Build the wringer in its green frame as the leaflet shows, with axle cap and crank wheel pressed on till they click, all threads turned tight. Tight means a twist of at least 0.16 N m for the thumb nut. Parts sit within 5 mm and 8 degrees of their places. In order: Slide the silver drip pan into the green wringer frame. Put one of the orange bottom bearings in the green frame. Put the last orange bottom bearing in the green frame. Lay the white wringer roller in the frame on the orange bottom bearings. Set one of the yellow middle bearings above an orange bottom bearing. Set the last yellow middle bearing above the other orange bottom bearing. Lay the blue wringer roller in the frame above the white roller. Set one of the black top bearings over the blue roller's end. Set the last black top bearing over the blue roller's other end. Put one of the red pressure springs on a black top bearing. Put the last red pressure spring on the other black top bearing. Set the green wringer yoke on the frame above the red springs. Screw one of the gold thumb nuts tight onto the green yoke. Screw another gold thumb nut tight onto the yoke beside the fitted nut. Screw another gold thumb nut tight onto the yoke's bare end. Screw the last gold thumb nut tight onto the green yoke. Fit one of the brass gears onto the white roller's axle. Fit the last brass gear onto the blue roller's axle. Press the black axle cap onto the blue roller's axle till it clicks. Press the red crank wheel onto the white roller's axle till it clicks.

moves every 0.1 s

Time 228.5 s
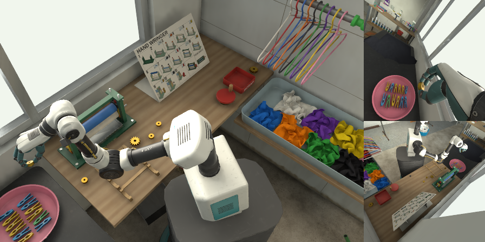C552 R374739395471594484417466455017t513532624i524565625m507563625r490543556l478542550e436775413

R503473499t504517495e506475502
R502471500t504516495m499492496e505472501
R501473499i498490497e505473501
R501476499m500492496e506476502
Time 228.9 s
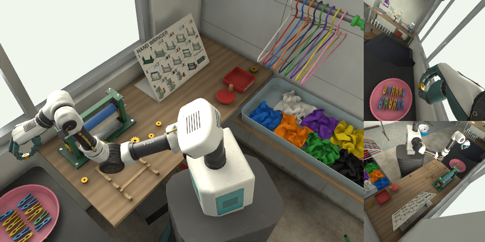C552 R374727395470594484418466455017t514531624i524565625m506563625r490543556l478542550e438763413

R501479499t503516495e506478502
R501476499e506477502
R501477499e506477502
R501477499e506477502
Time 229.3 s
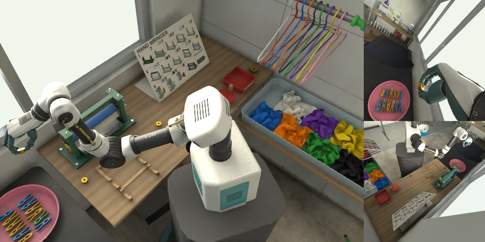C552 R374719395470594484418466455018t514531624i524565625m507563625r490543556l478542550e440753413

R501478499e505478502
R501477499e505478502
R501479499e505479502
R501479499e505478502
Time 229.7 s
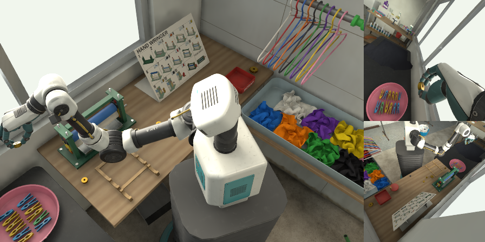C552 R374710395470594484418466455018t514531624i524565625m507563625r490543556l478542550e442743414

R501477499e504477502
R501477499e504477502
R501480498e504479502
R501484498e505483503
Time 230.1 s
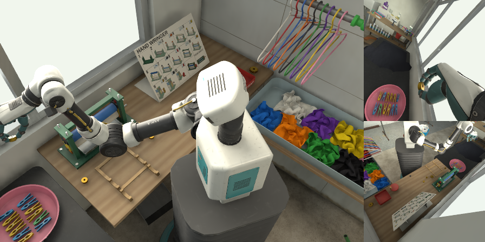C552 R374702395470594484418466455018t514531624i524565625m507563625r490543556l478542550e444734414

R501490499e504488503
hold
hold
R501498499500500500500
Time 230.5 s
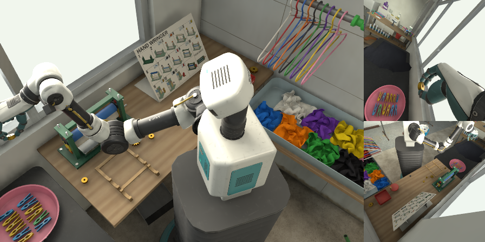C552 R373700395470594484418466455018t514531624i524565625m507563625r490543556l478542550e445732414

hold
hold
R503498501500499500500
R502505509503495501500t504516495
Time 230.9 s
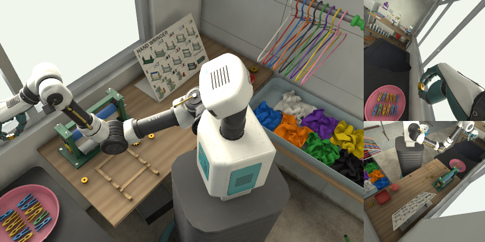C552 R373700395470594484418466454018t514531624i524565625m507563625r490543556l478542550e445731414

R501514520506489502500
R500525532508483504500
R501532541510478505500
R503536546510476505500t503518494i498489496
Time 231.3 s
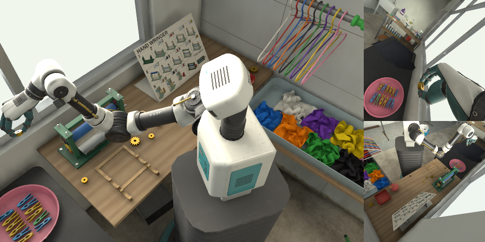C552 R373710407469594488432469434018t515531624i524565625m507563625r490543556l478542550e447737434

R504535546509475506500t503521492i498487495m499490495
R504536546508475506500t503524491i498486495m499489494
R504536546508475507500t504527489i498484494m499487493
R505536546507475508500t504529488i497483494m500486493
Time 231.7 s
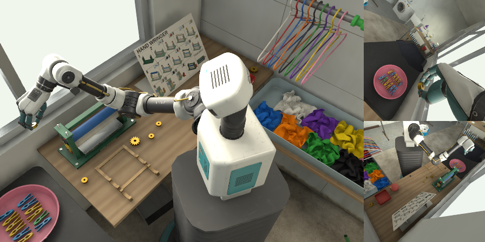C552 R374726427465593488462475411017t515532624i524565625m506563625r490543556l478542550e457739462

R506537547506475508500
R506537546505475509500
R506539546504475510500t504528488
R507540541504476511500t504524491i498485495m499488494
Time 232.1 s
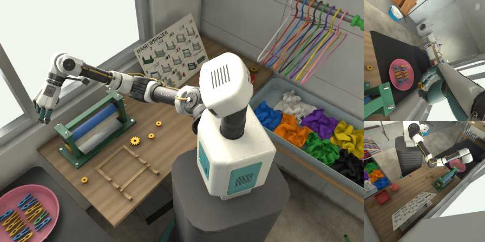C552 R375742446458589482498479402017t515532624i523565625m506563625r490543556l478542550e465735477

R507540533503479511500t503517495i499489497m499491496
R505535520502486508500t503516495
R503528508501494504500m500492496
R502515501501498501500t503517494
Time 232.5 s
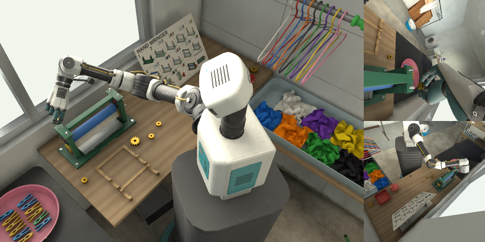C552 R376758456453585475521482404017t515531624i524565625m506563625r490543556l478542550e467735479

Rt502515495i498490497
Rt502516495
Rt502517495i498489497
Rt502518494i498488496m500491495
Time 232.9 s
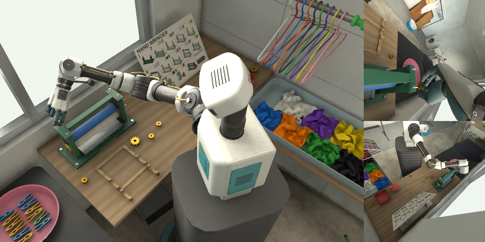C552 R376759456453585475521483404017t515531624i524565625m506563625r490543556l478542550e467736479

hold
hold
Rt503519494m500491496
hold
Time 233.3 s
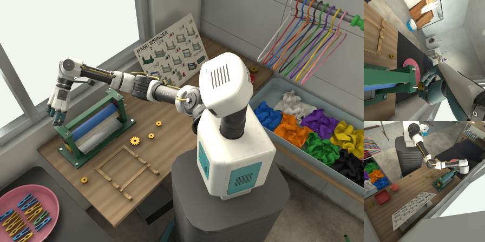C552 R376759456453585475521483404017t515531624i524564625m506563624r490543556l478542550e467736479

hold
R503498499500500503500
R504499500500501505500
R504503500500501504500
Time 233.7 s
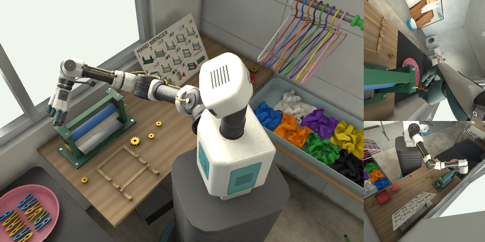C552 R376759456450583475521484404017t515531624i524564625m506563625r490543556l478542550e469736481

R503505500
R502507499
R501508499
R501508499t504522492i498487496m500490495
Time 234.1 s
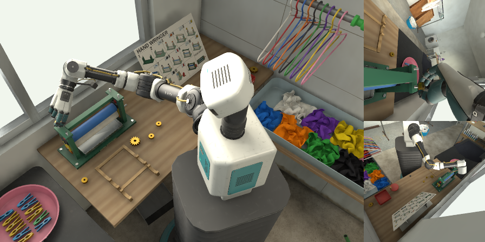C552 R377761456448582475521484404017t514531624i524564625m506563624r490543556l478542550e471736482

Rt505526490i498485495m500488494
Rt506530487i497483494m500485493
hold
hold
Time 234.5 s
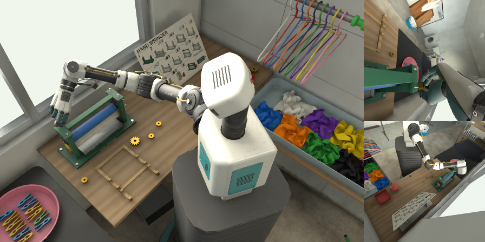C552 R377761456448582475521483404017t513533623i523564625m506564624r490543556l478542550e471736482

Rt507529488
hold
hold
R500501499t507527489i498483494m500485493
R500495499
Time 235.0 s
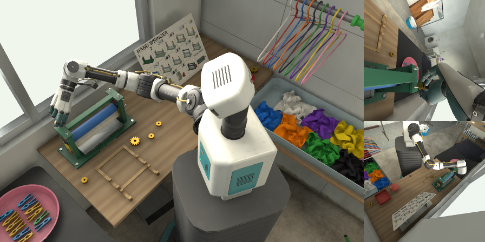C552 R377761456448582475521484404017t513533623i524565625m506564624r490543556l478542550e471736482

R500495499
Rt505523491i497486495m499488494
Rt504516495i497489497m499491496
hold
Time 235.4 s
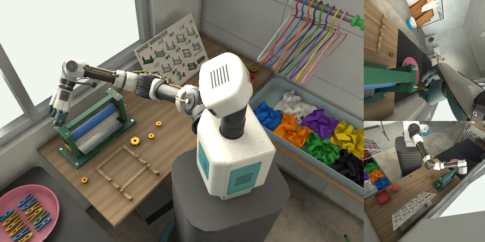C552 R376760456449582475521484404017t515532624i523565625m506563625r490543556l478542550e470736482

hold
R502498499
hold
hold
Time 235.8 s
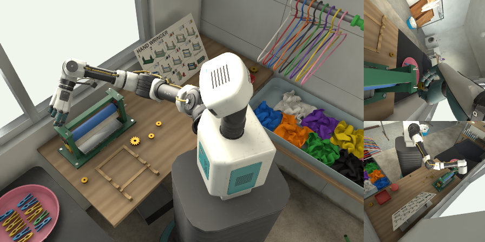C552 R377760456449583475521484404018t516531624i523565625m505562624r490543556l478542550e470736482

R500497499498499499500t502518494i499488496
R499497498497498498500
R499501498
R501505499
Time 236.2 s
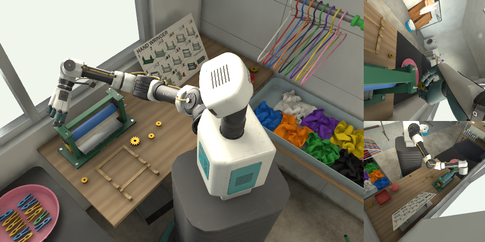C552 R376761456451583472522481405017t516531624i524565625m506562624r490543556l478542550e468736479

R502507499t501519494
R502507499
R502504499
hold
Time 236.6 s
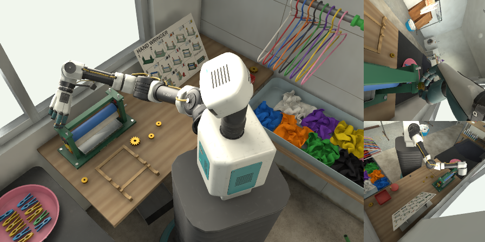C552 R376763456451583472522481404017t514532624i524565625m505563625r490543556l478542550e468737479

Rt503521492i497487495m500490495
Rt503518494i498488496m501491496
hold
Rt503520493i498487496m500490496
Rt503524491i497485495m500489495
Rt504527489i497484494m499487494
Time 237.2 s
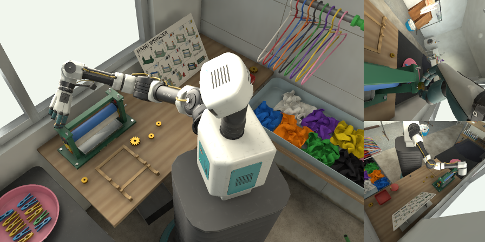C552 R376763456451583472522481404017t514532624i523565625m506563625r490543556l478542550e468737479

Rt504528488i497483494m500486493
hold
Rt505527489
R502500499500507500500
R502500499500518500500
R503500498501527499500t504525490i498484495m499488494
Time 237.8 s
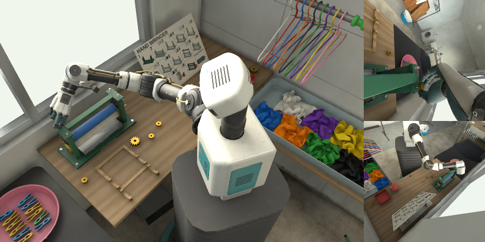C552 R376763456447583480507481402017t515532624i523565625m507563625r490543556l478542550e473737484

R503500498501531499500
R502501497500532500500t503523491i498484495
R502500497500530500500i497484494
R502500497500527500500
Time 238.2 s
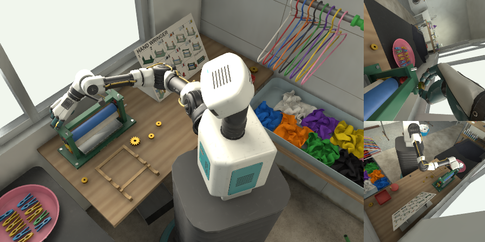C552 R377763455444583504466481408017t514533623i524566625m506564625r490543556l478542550e486734494

R501500496500526500500
R501500496500527500500t504524491i497483494m500486494
R500500496500528500500t505525490i498482494m500485493
R500499497501529500500t505526490
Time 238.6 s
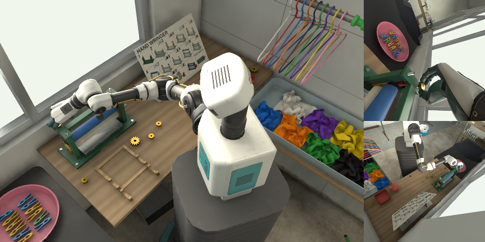C552 R377763455449583524434480427017t514533623i524565625m506564625r490543556l478542550e489745489

R499499497501532500500
R498499497500535500500t504525490
R498499497500539500500t503524490
R497500498501541500500
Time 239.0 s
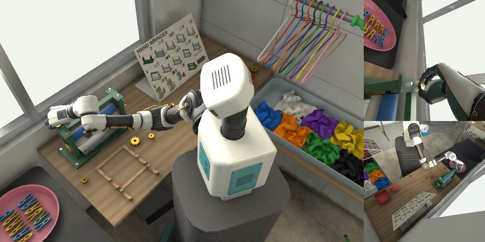C552 R377763454467583545407480468017t515533624i525565625m506564625r490543556l478542550e483765462

R497500498501542500500t503523491i496483494m499487494
R497500498501541500500
R498499499501538499500
R499499500501529499500
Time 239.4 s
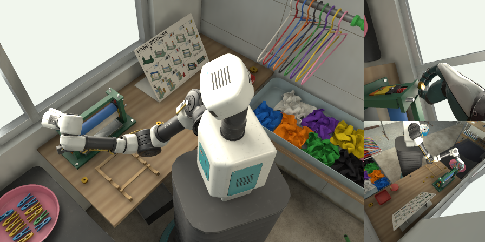C552 R376763453496583556404481521017t515533624i523565625m506563624r490543556l478542550e471767433

R500499501501515500500
Rt503524490
R502499501500501501500
hold
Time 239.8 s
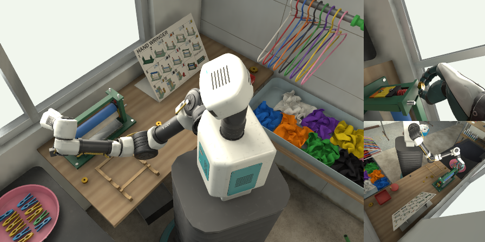C552 R376763453500583556406480529017t515533623i523565625m506563624r490543556l478542550e468765429

Rt504526490i498482494m500486494
Rt504527489m500486493
Ri497482493
R502499501t503526489
Rt503525490i497483494m500487494
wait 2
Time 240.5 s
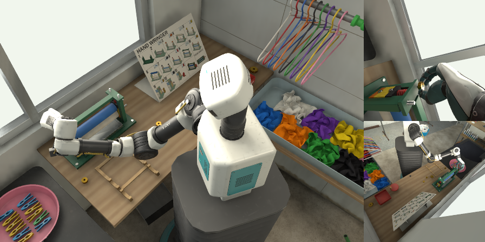C552 R376763453500583556406480529017t515533623i525565625m507563625r490543556l478542550e468765429

Rt502514496i498490497m499492497
Rt500501500i499499500m500499500
Rt500498500i499502500m500502500
Rt500496500i500504500m500504500
Rm500504500
hold
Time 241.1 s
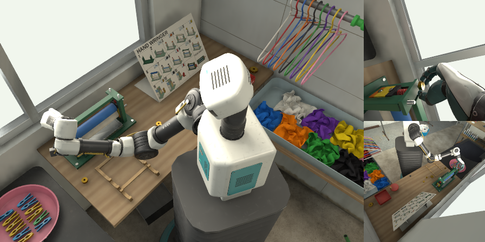C552 R376764454500583556406480529024t515529624i525569625m506566625r490543556l478542550e469765429

hold
hold
R501497500497500500500
R501496501489500501500t500498500i499499500r500499502l500499501
